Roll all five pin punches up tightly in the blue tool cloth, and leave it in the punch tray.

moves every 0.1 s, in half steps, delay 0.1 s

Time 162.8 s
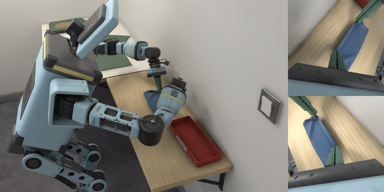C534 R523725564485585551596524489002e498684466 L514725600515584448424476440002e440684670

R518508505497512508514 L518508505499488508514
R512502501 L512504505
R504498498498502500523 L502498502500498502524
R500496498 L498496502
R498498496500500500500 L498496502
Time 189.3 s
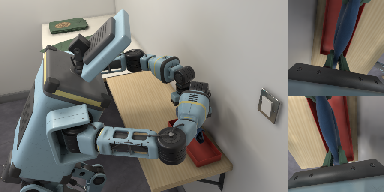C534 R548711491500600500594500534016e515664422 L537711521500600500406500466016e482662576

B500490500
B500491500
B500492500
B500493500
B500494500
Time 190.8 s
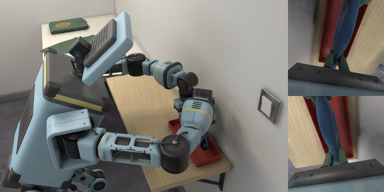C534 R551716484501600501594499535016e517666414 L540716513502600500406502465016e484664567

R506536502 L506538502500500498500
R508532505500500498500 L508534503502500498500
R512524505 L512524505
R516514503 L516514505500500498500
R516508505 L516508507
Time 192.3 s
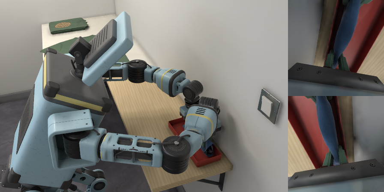C534 R559727487503600501593497535019e518672420 L548727516504600501407504465016e484670562

R496502498 L496500498
R496500498500500500505 L496500498500500500505
R494498498 L496498498
R494498498500500500505 L494498498500500500505
R494498500 L494498498
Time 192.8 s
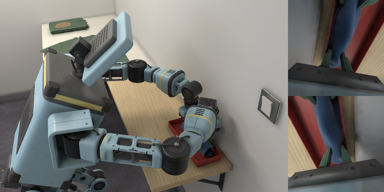C534 R557727486503600501594497535034e517672418 L547727515504600501407504465034e484670563

R496496500 L496496498
R498478500e498482494 L496478498
R498456498 L498456500
R496444496 L496444504e499464508
R495442490500500500516 L489442507500500500516
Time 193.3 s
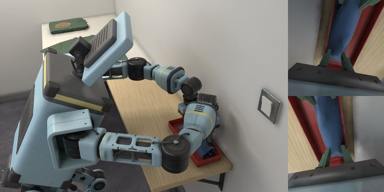C534 R557720486503600501593497535034e517669417 L546720515504600501406504465034e484668564

R490440471 L473440514
R484440453 L456440525
R478442440 L443442532
R477448436 L439448534
R482460446e480480450 L450460528
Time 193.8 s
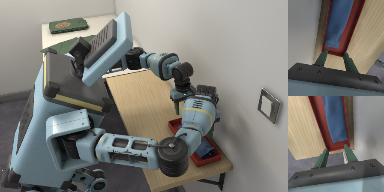C534 R553704474504600501593496535050e515662408 L535704521504600501407504465050e482659576

R487474461 L464472519
R493486481 L483486509
hold
R502500500 L500500500
hold
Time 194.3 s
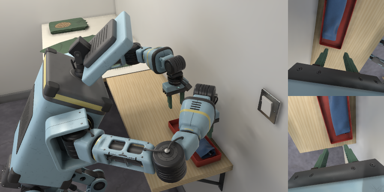C534 R550699467503600501593497535050e512659400 L529699525504600501407504465050e479656584

hold
hold
hold
hold
hold
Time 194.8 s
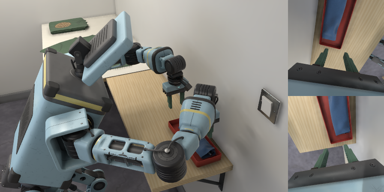C534 R550699467503600501593497535050e512659400 L529699525504600501407504465050e479656584

hold
hold
hold
hold
hold
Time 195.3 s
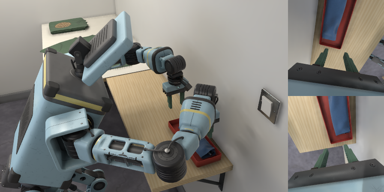C534 R550699467503600501593497535050e512659400 L529699525504600501407504465050e479656584

done
